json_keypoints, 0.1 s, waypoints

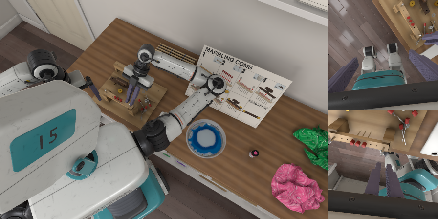R 299 -232 162, -16 51 -85, -88 -47 -11, 13. L 300 -53 313, 0 0 -100, 0 -100 0, 128. Base. Camera -125 -171 993, 34 -20 -92, -51 -86 0
{"right": {"points": [318.2, -293.5, 263.4, 313.5, -224.6, 163.8, 284.1, -240.1, 160.1]}, "left": {"points": [300.4, -53.3, 433.3, 300.5, -127.3, 313.3, 300.4, 20.7, 313.3]}, "base": [0.0, 0.0, 0.000]}

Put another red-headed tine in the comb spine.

{"right": {"points": [296.8, -284.3, 217.1, 275.4, -239.5, 106.5, 254.1, -265.3, 105.3]}, "left": {"points": [300.2, -53.9, 433.2, 300.3, -128.0, 313.2, 300.2, 20.0, 313.2]}, "base": [0.0, 0.0, -0.001]}
